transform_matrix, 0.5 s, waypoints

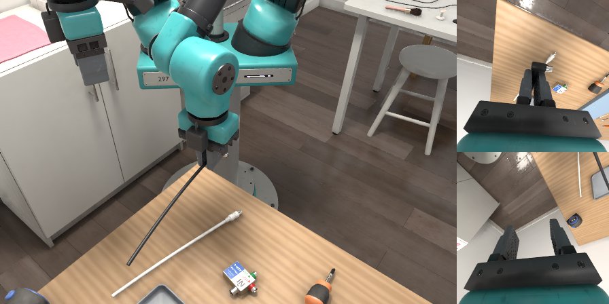R 599 -221 314, -1 0 -100, 92 39 -1, 56. L 640 -34 137, -1 0 -100, 53 85 0, 8. Camera 1175 -34 647, -73 5 -68, 6 100 0
right matrix: -0.394 0.919 -0.005 0.599 0.919 0.394 -0.002 -0.221 0.000 -0.006 -1.000 0.314; gripper: 0.056
left matrix: -0.846 0.534 -0.007 0.640 0.534 0.846 0.004 -0.034 0.008 -0.001 -1.000 0.137; gripper: 0.008

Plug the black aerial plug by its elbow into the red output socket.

left matrix: -0.999 -0.041 -0.002 0.698 -0.041 0.999 0.003 0.000 0.002 0.003 -1.000 0.137; gripper: 0.000
